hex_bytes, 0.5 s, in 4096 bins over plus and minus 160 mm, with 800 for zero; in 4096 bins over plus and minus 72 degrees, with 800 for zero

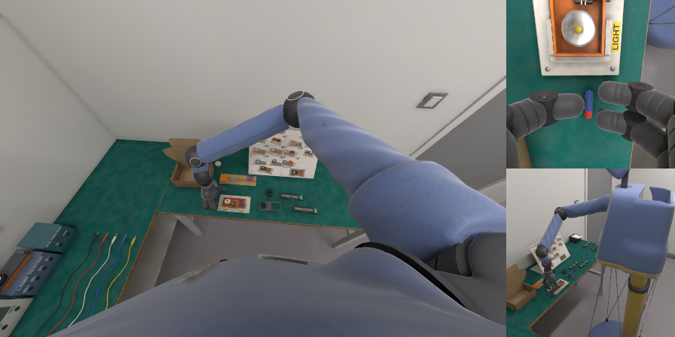R -217 880 390, 1 100 -3, -15 -2 -99, 12, tips 0 -18 158, 15 16 160, -15 16 160. Base. Head -5 55. Camera 934, 0 82 57, 100 0 0

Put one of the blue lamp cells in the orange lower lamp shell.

6AC7E894C8117E87C1EC1800800800800800800800800800800800800800800
